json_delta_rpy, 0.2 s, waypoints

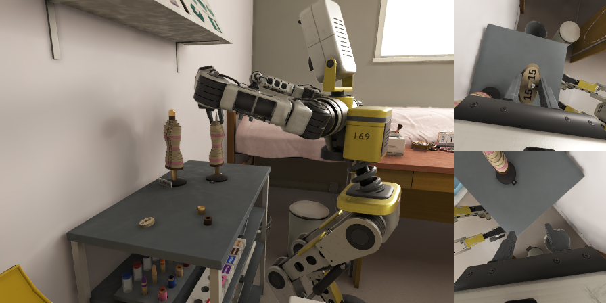R 521 -167 239, 6 33 -94, 98 -17 0, 60. L 492 106 255, 17 -47 -86, -94 -34 0, 34. Base. Camera -233 1014 391, 58 -78 -23, -81 -59 0

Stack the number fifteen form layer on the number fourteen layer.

{"right": {"position": {"x": 0.1, "y": -0.3, "z": -0.1}}, "left": {"position": {"x": 0.1, "y": -0.3, "z": 0.1}, "rotation": {"roll": 0.4, "pitch": 0.3, "yaw": 0.0}, "grip": 0.54}, "base": {"forward": 0.0, "left": 0.1, "turn_left": 0.0}}
